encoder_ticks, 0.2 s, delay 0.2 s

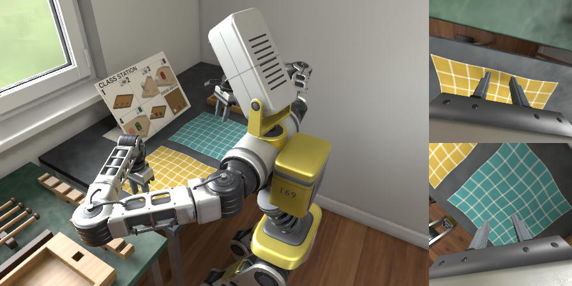R joints 103 80 -92 124 -78 86 -16, 360 -285 981, 10 19 -98, 87 -49 0, 48. L joints 86 50 -88 114 -93 90 -26, 399 185 904, 0 0 -100, 100 -1 0, 40. Torso joints 373. Base. Camera -200 670 1660, 42 -68 -60, -85 -53 0
3222,2953,1001,3456,1158,3022,1866,48,3025,2616,1049,3348,994,3073,1748,40,373,0,0,2048

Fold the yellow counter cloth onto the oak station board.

3224,2694,969,3420,1155,3009,1933,48,3026,2616,1051,3347,996,3074,1747,40,372,0,0,2048
